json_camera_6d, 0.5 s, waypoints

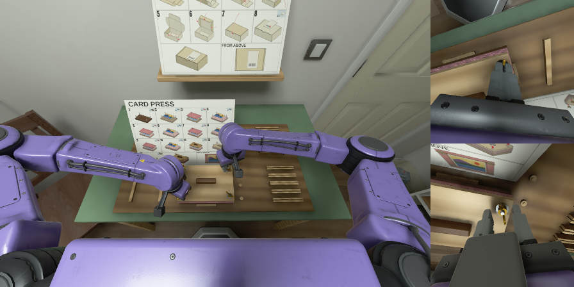R 56 93 669, 0 54 84, 92 -33 21, 34. L -131 189 607, 0 54 84, -89 -38 24, 3. Base. Head 0 57. Camera 704, 0 -54 -84
{"right": {"position": [0.056, 0.093, 0.669], "rotation": [-0.386, -0.776, 0.498, 0.922, -0.327, 0.205], "gripper": 0.034}, "left": {"position": [-0.131, 0.189, 0.607], "rotation": [-0.452, 0.752, -0.480, -0.892, -0.382, 0.242], "gripper": 0.003}, "base": [0.000, 0.000, 0.000], "head": [0.001, 1.000]}

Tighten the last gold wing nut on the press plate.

{"right": {"position": [0.061, 0.085, 0.654], "rotation": [-0.417, -0.765, 0.491, 0.909, -0.353, 0.221], "gripper": 0.034}, "left": {"position": [-0.130, 0.190, 0.606], "rotation": [-0.969, 0.209, -0.133, -0.248, -0.818, 0.520], "gripper": 0.000}, "base": [0.000, 0.000, 0.000], "head": [0.002, 1.000]}
